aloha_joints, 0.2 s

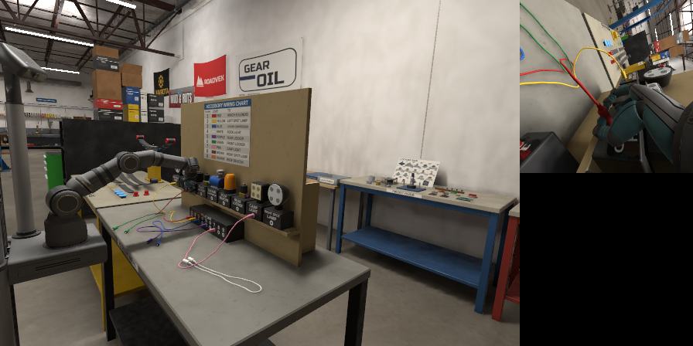R joints -6 52 -2 49 49 66 -111, 640 175 1037, 34 12 -93, -7 99 11, 3, tips 17 27 90, 20 48 91, 5 38 52. Torso joints 581. Base. Camera -20 -1224 1383, 63 76 -15, 77 -64 4
[-0.102, 0.916, -0.033, 0.857, 0.860, 1.148, -1.937, 0.04, 0.017, 0.027, 0.090, 0.020, 0.048, 0.091, 0.005, 0.038, 0.052, 0.581, 0.000, 0.000, 0.000]

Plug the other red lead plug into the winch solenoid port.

[-0.100, 0.969, -0.036, 0.769, 0.854, 1.172, -1.912, 0.00, 0.016, 0.037, 0.086, 0.017, 0.038, 0.084, 0.005, 0.038, 0.052, 0.581, 0.000, 0.000, 0.000]
